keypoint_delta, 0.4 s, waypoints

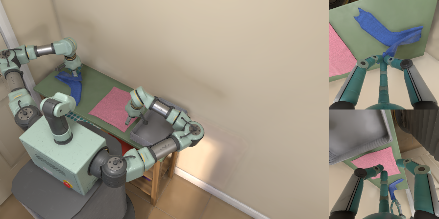R -85 1222 885, -20 95 24, -97 -17 -15, 24, tips 0 -10 147, 34 20 147, -9 5 146. L -422 1227 1177, -3 98 18, -97 -7 25, 2, tips 0 8 147, 8 -5 148, -7 -6 147. Base. Camera 1388, 6 79 61, 100 -7 0

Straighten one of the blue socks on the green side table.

R500500500495499499504501501t500500500i500500500m500500500 L475583461510504477501502477t500488493i484510489m514509491 B500500500
